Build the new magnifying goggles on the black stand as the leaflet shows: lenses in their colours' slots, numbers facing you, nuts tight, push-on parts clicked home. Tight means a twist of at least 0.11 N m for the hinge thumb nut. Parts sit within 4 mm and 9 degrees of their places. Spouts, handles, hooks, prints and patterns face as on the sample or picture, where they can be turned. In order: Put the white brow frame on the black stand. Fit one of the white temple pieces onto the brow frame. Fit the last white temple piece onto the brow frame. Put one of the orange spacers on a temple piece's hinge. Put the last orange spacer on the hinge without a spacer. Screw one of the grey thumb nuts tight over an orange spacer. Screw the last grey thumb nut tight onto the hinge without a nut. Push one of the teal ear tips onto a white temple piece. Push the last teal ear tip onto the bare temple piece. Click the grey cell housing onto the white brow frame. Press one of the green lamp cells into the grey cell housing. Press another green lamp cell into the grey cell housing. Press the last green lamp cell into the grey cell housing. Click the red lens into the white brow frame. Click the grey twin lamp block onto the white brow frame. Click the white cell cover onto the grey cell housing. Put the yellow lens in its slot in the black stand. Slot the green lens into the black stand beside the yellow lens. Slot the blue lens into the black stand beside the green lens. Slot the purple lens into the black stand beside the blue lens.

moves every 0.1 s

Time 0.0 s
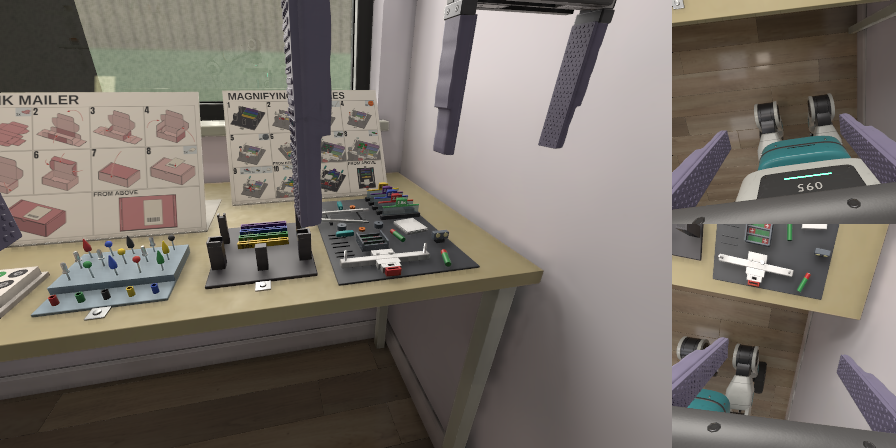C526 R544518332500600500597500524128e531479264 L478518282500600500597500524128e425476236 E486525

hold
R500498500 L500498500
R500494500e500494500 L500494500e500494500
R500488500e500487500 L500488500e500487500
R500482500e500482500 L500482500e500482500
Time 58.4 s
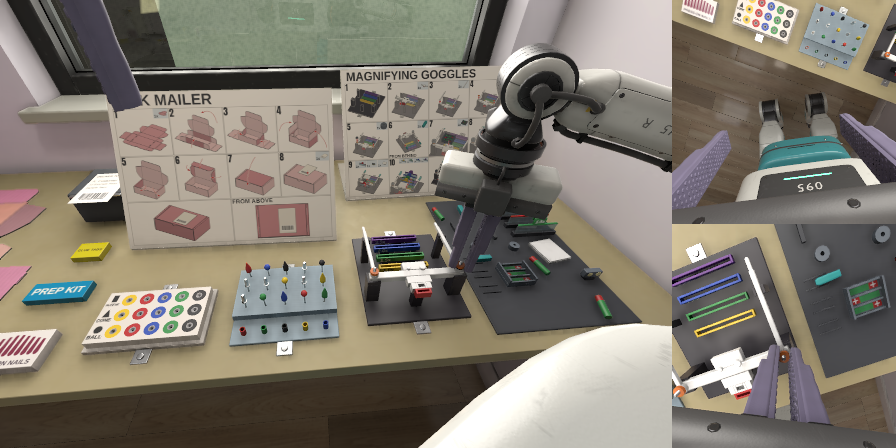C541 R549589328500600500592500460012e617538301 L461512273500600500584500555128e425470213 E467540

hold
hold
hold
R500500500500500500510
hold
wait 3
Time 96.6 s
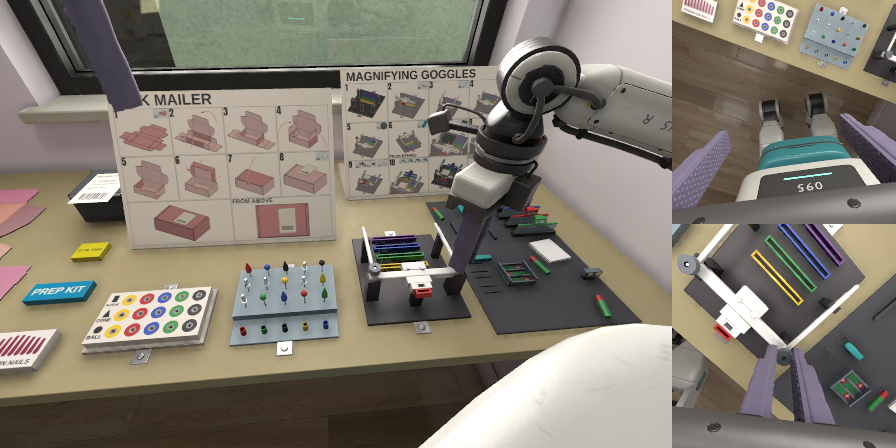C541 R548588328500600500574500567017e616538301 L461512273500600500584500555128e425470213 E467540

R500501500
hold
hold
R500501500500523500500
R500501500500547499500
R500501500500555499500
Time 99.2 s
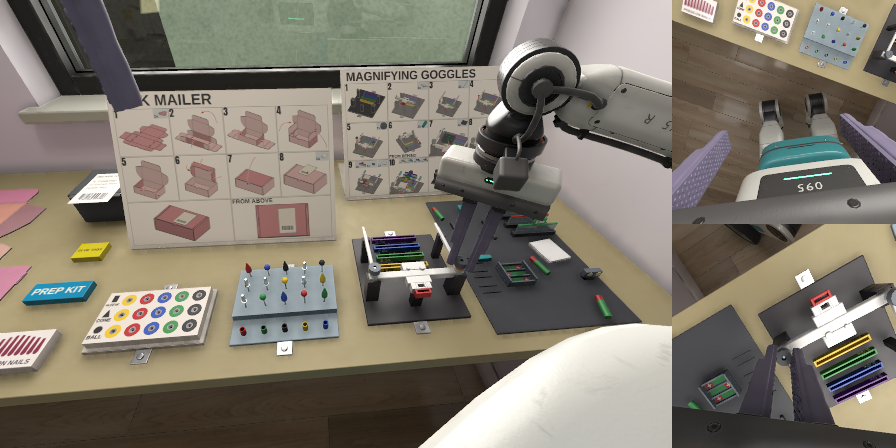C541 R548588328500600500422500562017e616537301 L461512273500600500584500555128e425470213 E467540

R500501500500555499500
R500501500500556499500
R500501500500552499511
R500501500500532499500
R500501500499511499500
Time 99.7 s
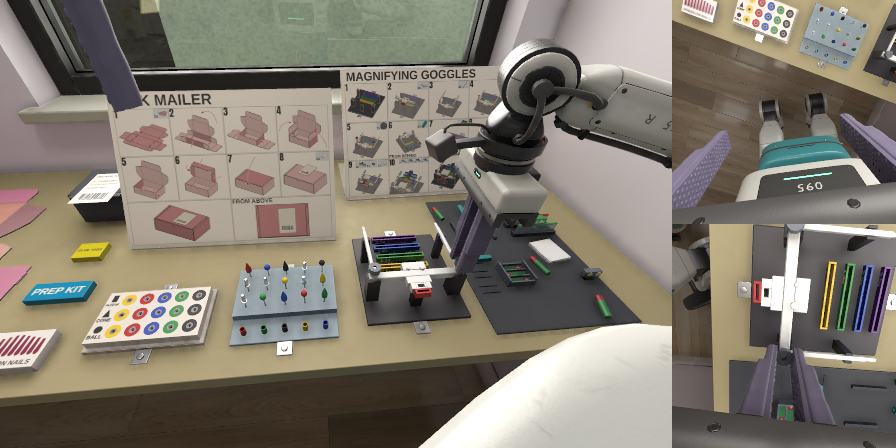C541 R548588328500600500500500600018e616537301 L462512273500600500584500555128e425470213 E467540

hold
R500500500500496500500
R500499500500476500500
R500499500500454500500
R500500500500444500500e500502500
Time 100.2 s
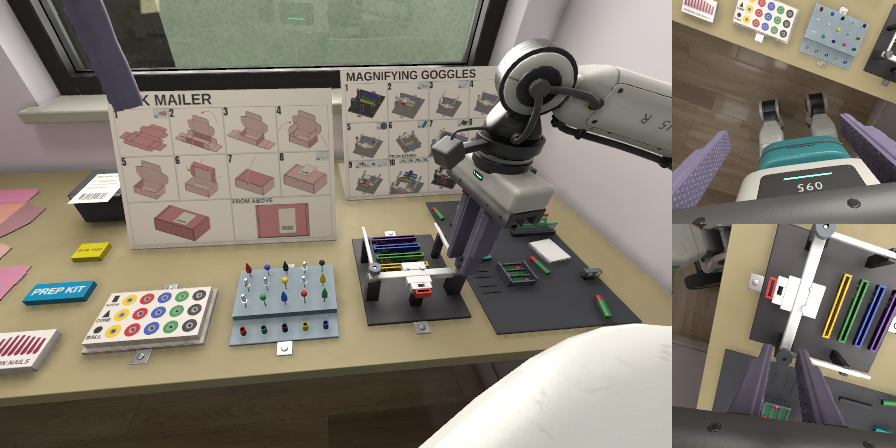C541 R548588328501600499467501594028e616537302 L462512273500600500584500555128e425470213 E467540

R500500500500442501500
R500500500500442501500
R500500500500442500500
R500500500500442500500
R500500500500442500500
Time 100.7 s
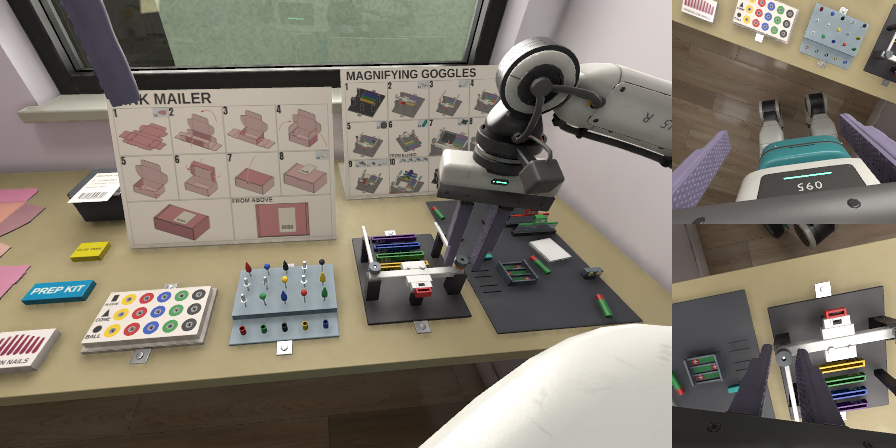C541 R548588328501600499401501514028e616537302 L462511273500600500584500555128e425470213 E467540

R500500500500442501500
R500500500499442501500
R500500500499442500500
R500500500500442500500
R500500500500442501500
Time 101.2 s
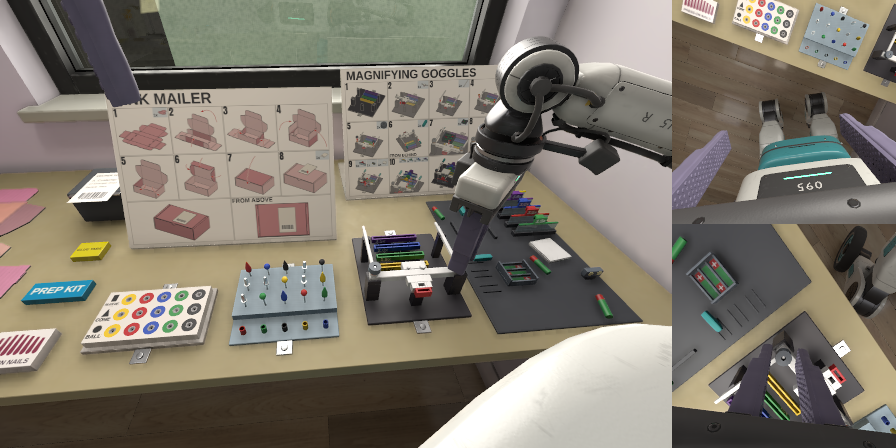C541 R548588328501600499434500425028e616537302 L462511273500600500584500555128e425470213 E467540

R500500500500442501500
R500500500500442500500
R500500500500442500500
R500500500500442500500
R500500500500443500500
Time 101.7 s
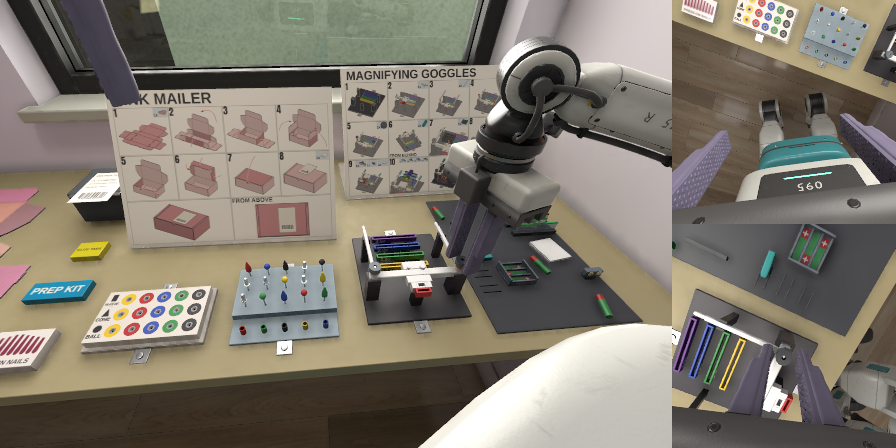C541 R548588328500600500547500412028e616537301 L462511273500600500584500555128e425470213 E467540

R500500500499443500500
R500500500499442500500
R500500500500442501500
R500500500500442501500
R501500500500442500500
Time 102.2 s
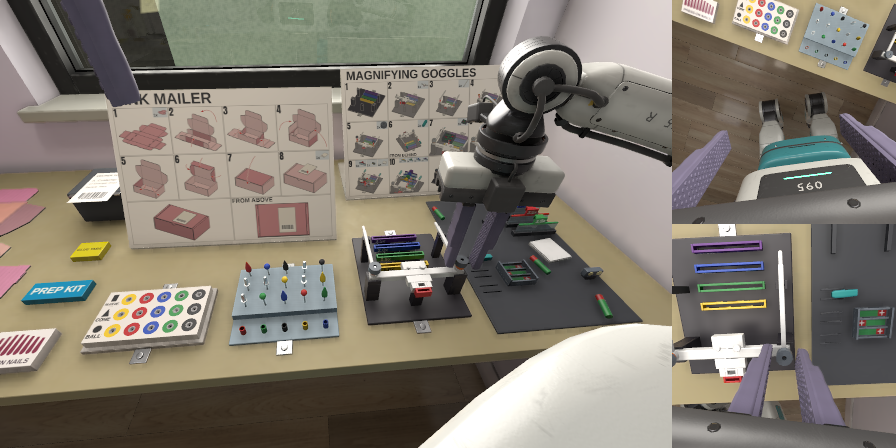C541 R548587328500600500599500490028e616537301 L461511273500600500584500555128e425470213 E467540

R500500500500442500500
R500500500500442500500
R500500500500446500472
R500500500500466500500e500501502
hold
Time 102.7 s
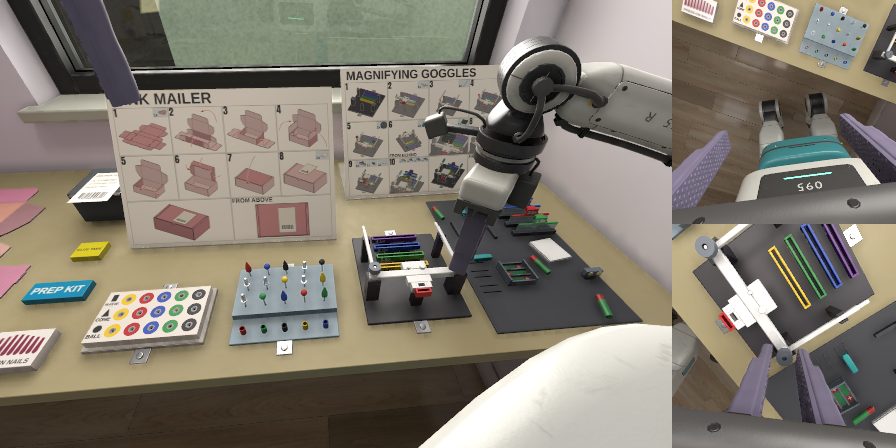C541 R548587328500600500558500582028e616537301 L461511273500600500584500555128e425470213 E467540

hold
R500501500500500500500
hold
hold
hold
R500501500500524500500
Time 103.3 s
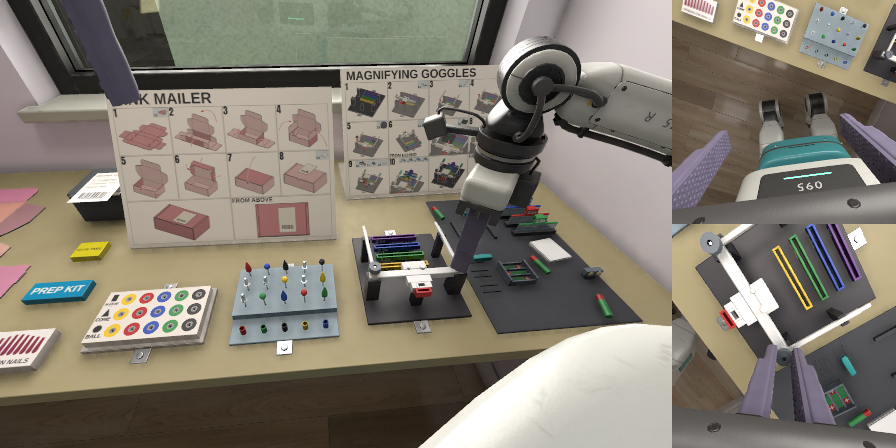C541 R548587328500600500557500582017e616537301 L462511273500600500584500555128e425470213 E467540

R500501500500549500500
R500501500500558500500
R500501500500559499500
R500501500500558499500
R500501500500558499500
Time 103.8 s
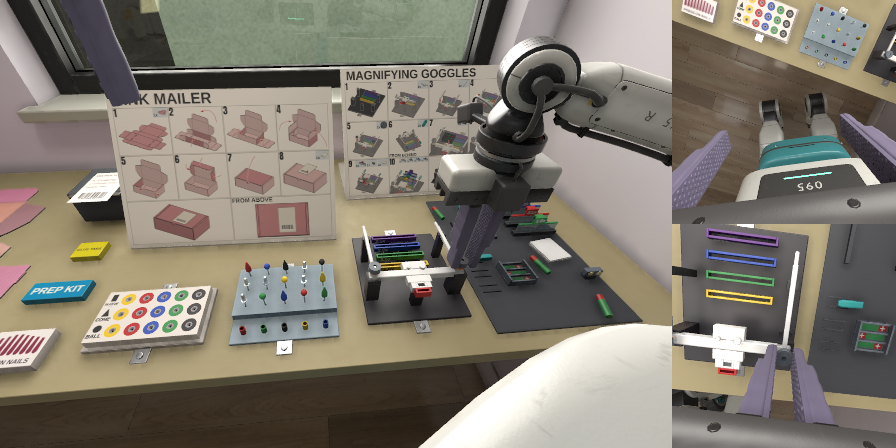C541 R548587328500600499600500496017e616537301 L462511273500600500584500555128e425470213 E467540

R500501500500558499500
R500501500500558499500
R500501500500558499500
R500501500500558499500
R500501500500558499500
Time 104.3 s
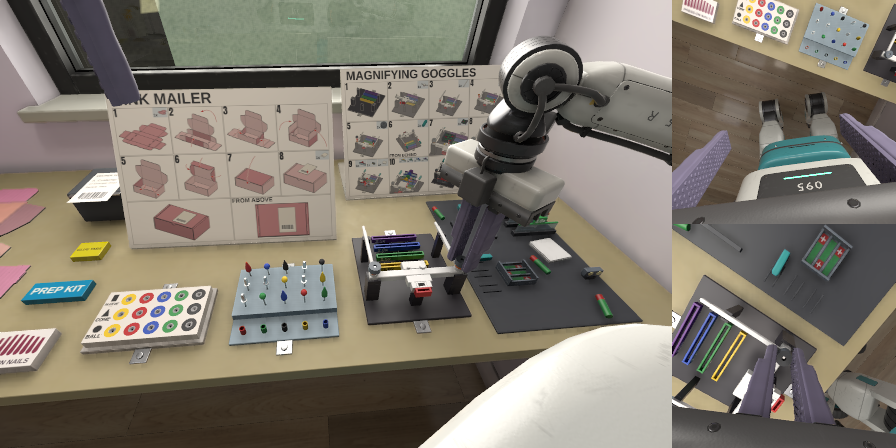C541 R548587328500600500542500409017e617536301 L462511273500600500584500555128e425470213 E467540

R500501500500558499500
R500501500500558499500
R500501500499558499500
R500501500499558499500
R500501500500558499500
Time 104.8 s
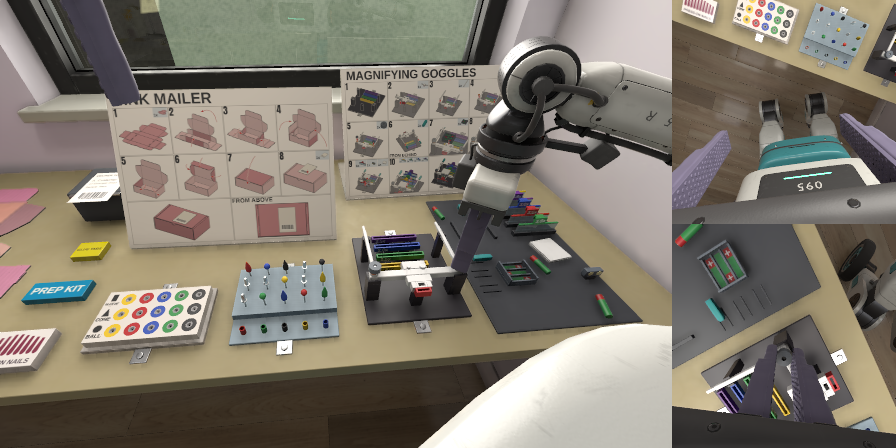C541 R549587328500600499438500422017e616536301 L462511273500600500584500555128e425470213 E467540

R500501500500558499500
R500501500500558499500
R500501500500558499500
R500501500500558499500
R500501500500558499500
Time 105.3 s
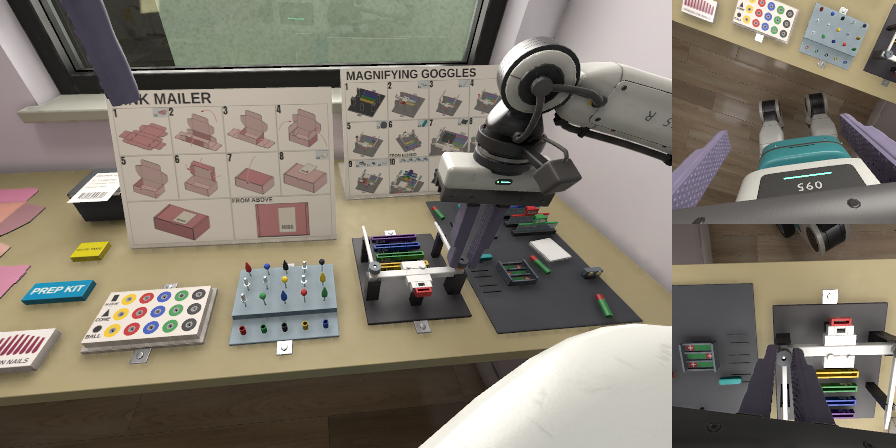C541 R548588328500600499402500519017e616536301 L462511273500600500584500555128e425470213 E467540

R500501500500558499500
R500501500500558499500
R500501500500558499500
R500501500500558499500
R500501500500554499510
